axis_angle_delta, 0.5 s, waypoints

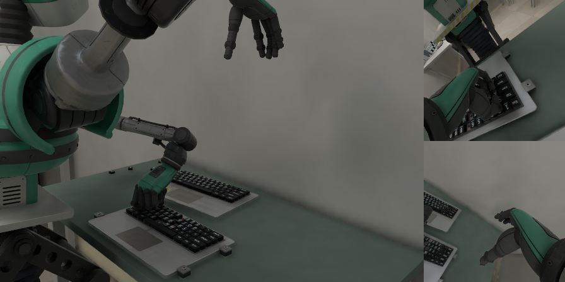R 418 -265 454, 0 0 -100, 100 0 0, 96, tips 15 -12 123, 21 106 124, 4 106 125, -13 107 122, -28 104 102. L 341 0 16, -2 6 -100, 100 1 -2, 6, tips 18 -31 105, 19 -59 107, 6 -44 70, -10 -40 62, -22 -39 56. Base. Camera -252 -855 500, 67 69 -26, 72 -69 2

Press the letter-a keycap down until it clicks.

right position: 0.0 0.0 0.0
left position: 2.3 0.1 0.9; rotation: 0.20 -0.98 0.01 3.2; gripper: 2.9; thumb: -0.2 1.4 0.2; index: -0.3 -1.8 0.1; middle: 0.0 0.0 0.3; ring: 0.0 0.0 0.2; little: 0.0 0.0 0.2
base: 0.0 0.0 0.0
